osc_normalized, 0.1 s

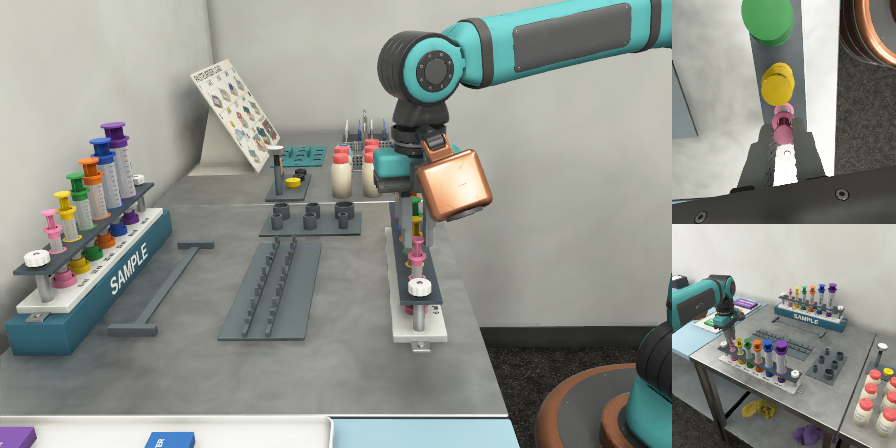R 607 -16 124, 0 0 -100, -97 25 0, 17. Camera 941 641 430, -29 -88 -36, -94 33 -4

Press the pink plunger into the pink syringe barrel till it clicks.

[0.000, 0.000, 0.000, 0.000, 0.000, 0.000, 0.99]
